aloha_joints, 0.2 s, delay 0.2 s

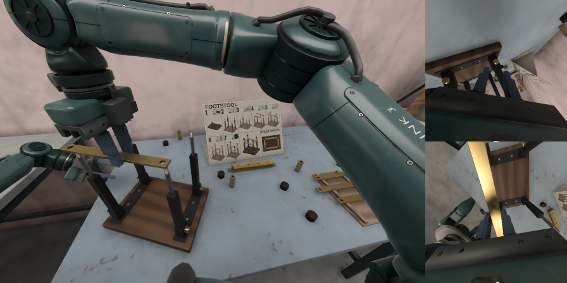R joints 120 -8 -88 72 119 -97 15, 370 125 318, 0 -1 -100, 92 -39 0, 21. L joints 64 50 -62 58 127 -80 50, 562 282 106, 8 -81 -57, 75 -33 57, 31. Torso joints 275. Base. Head -10 34. Camera 117 -15 502, 82 -14 -56, -17 -98 0
[1.108, 0.876, -1.074, 1.021, 2.212, -1.398, 0.868, 0.28, 2.089, -0.142, -1.532, 1.256, 2.073, -1.697, 0.266, 0.19, 0.275, 0.000, 0.000, 0.000, -0.175, 0.594]

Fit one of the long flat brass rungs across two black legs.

[1.108, 0.877, -1.074, 1.021, 2.213, -1.398, 0.868, 0.28, 2.073, -0.120, -1.538, 1.293, 2.061, -1.674, 0.283, 0.00, 0.276, 0.000, 0.000, 0.000, -0.173, 0.595]
